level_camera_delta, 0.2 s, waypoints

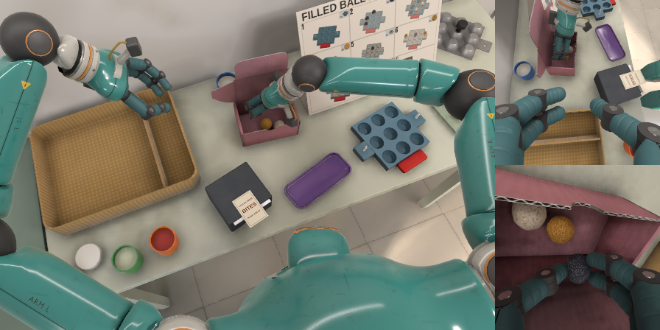R -2 823 515, -44 88 20, -82 -29 -49, 19, tips 0 -18 145, 12 17 146, -12 19 146. L -184 574 390, 55 82 14, 24 1 -97, 25, tips 0 22 145, 12 -20 146, -12 -20 146. Base. Camera 885, -4 92 40, 100 4 0

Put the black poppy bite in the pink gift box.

R496519502500500500498t500502499i500499501m500499500 L500501500500500500501t500500500i500500500m500500500 B500500500
